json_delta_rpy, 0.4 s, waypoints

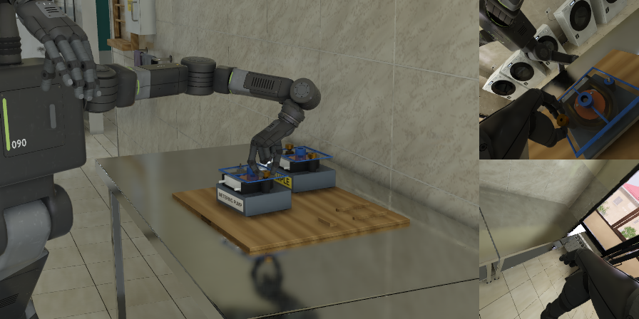R 463 -198 451, 0 0 -100, 100 0 0, 96, tips 15 -12 123, 21 106 124, 4 106 125, -13 107 122, -28 104 102. L 257 566 124, 0 0 -100, 52 86 0, 20, tips 14 -30 124, 24 -66 125, 6 -64 125, -10 -43 56, -22 -41 51. Camera 1436 -937 616, -63 74 -23, 77 64 -2

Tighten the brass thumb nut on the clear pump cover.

{"right": {"position": {"x": -1.1, "y": -0.2, "z": 0.3}, "rotation": {"roll": 0.1, "pitch": -0.3, "yaw": 0.0}}, "left": {"position": {"x": -1.3, "y": 1.6, "z": 0.0}, "rotation": {"roll": 0.3, "pitch": 0.0, "yaw": 50.0}, "grip": 0.30, "thumb": {"thumb_x": 1.0, "thumb_y": 3.1, "thumb_z": 0.0}, "index": {"index_x": 0.1, "index_y": -4.9, "index_z": 0.1}, "middle": {"middle_x": 0.0, "middle_y": -4.5, "middle_z": 0.0}, "ring": {"ring_x": -0.3, "ring_y": 0.1, "ring_z": 0.6}, "little": {"little_x": 0.4, "little_y": 0.6, "little_z": 0.7}}}
